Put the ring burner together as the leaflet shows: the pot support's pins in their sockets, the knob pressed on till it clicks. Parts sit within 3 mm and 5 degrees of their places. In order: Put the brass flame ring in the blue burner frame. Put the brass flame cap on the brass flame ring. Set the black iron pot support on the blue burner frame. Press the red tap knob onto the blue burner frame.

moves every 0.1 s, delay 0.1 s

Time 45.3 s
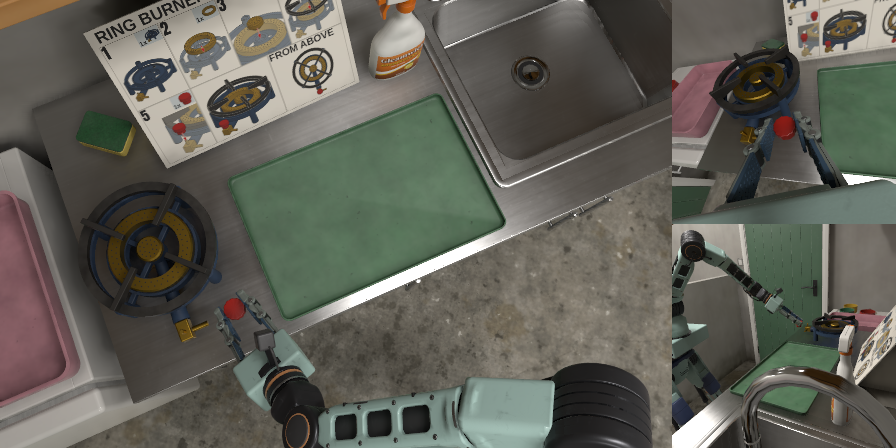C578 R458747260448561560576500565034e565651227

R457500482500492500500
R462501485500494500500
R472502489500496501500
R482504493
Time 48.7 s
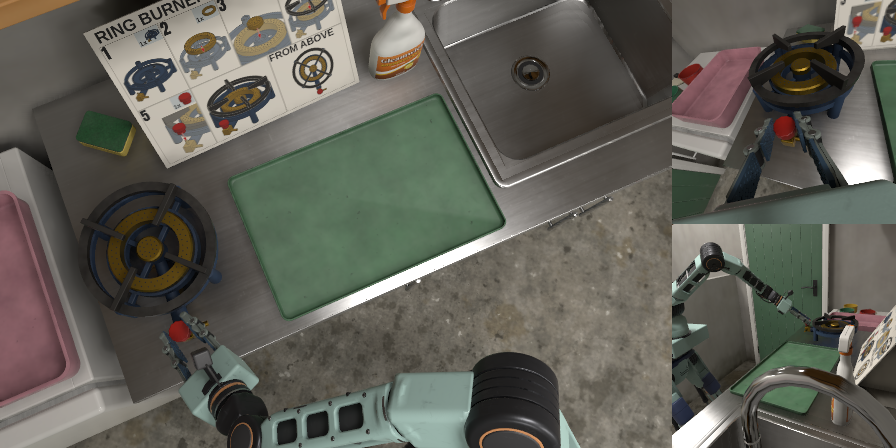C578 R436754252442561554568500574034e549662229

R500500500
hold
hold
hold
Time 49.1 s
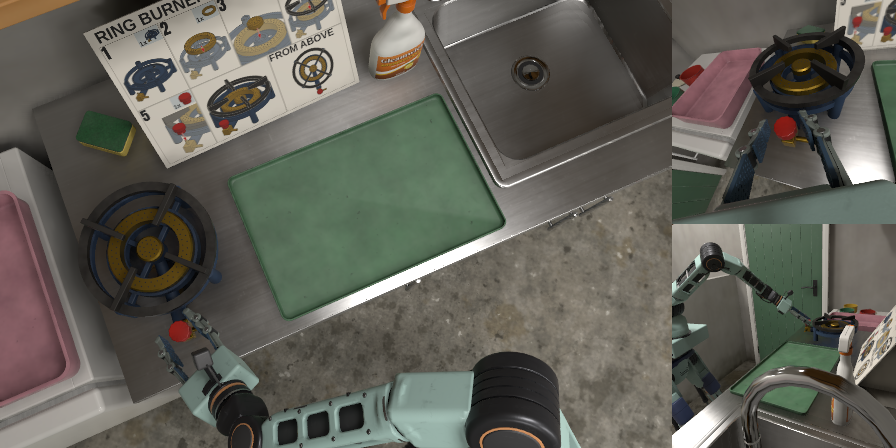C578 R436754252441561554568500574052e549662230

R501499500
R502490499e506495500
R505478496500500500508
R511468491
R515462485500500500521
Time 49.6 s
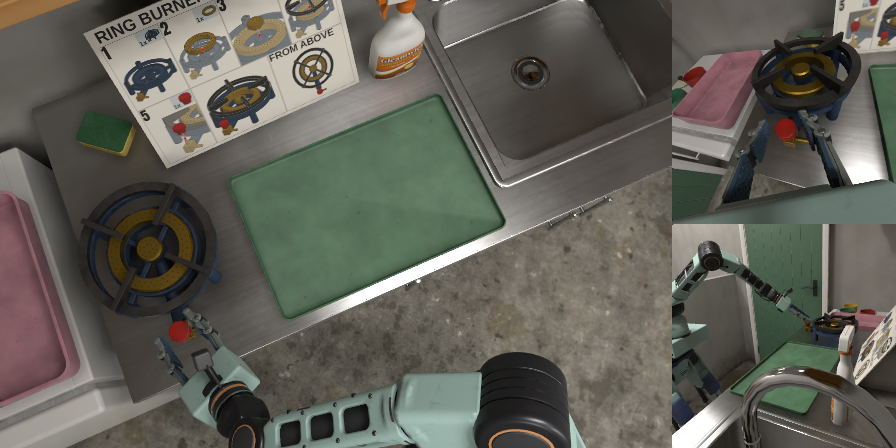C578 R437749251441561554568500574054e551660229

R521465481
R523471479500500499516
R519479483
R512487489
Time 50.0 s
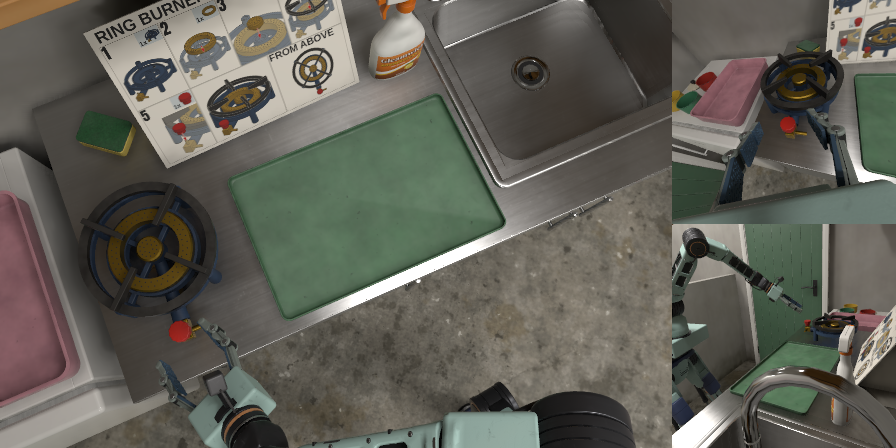C578 R444736245441560554568501574077e561646219

R506494495
hold
hold
hold
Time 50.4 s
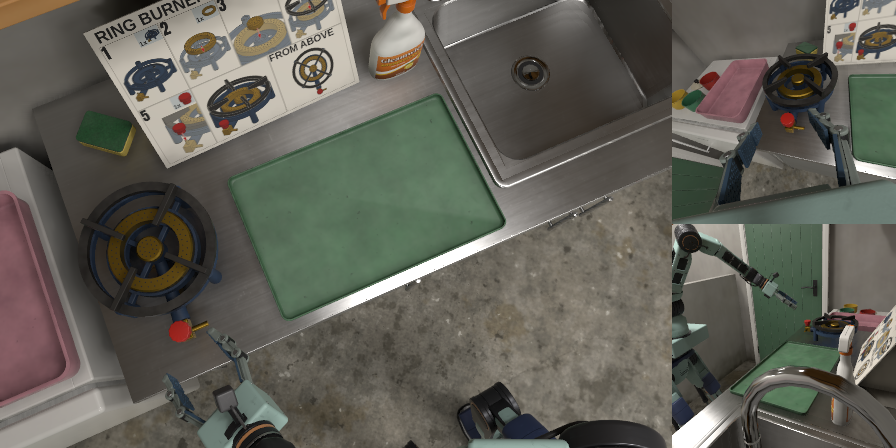C578 R449730240441561554568500574082e564642215

hold
hold
hold
hold
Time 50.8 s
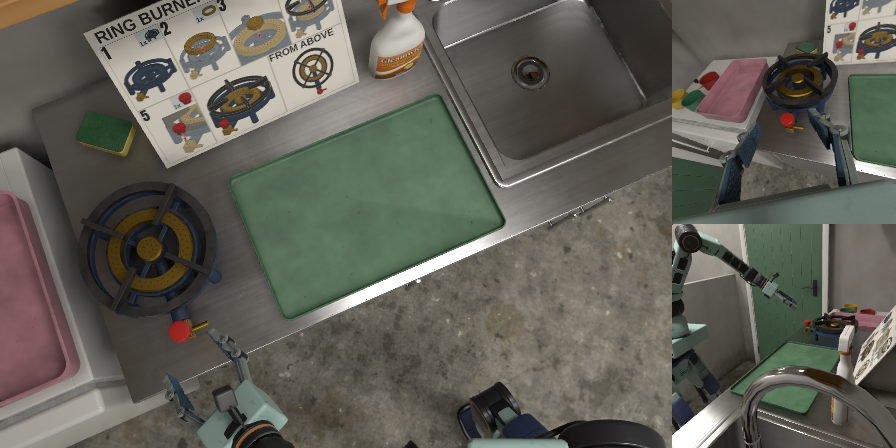C578 R449730240442561554568500574082e564642215

hold
hold
hold
hold
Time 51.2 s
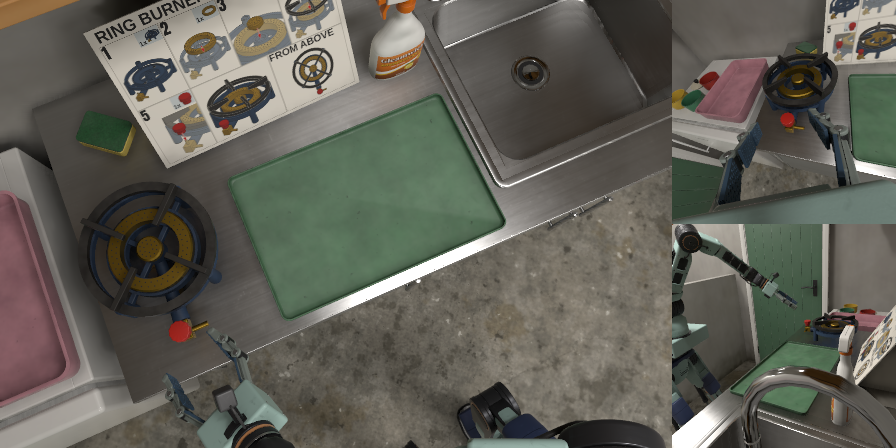C578 R449730240442561554568500574082e564642215

done
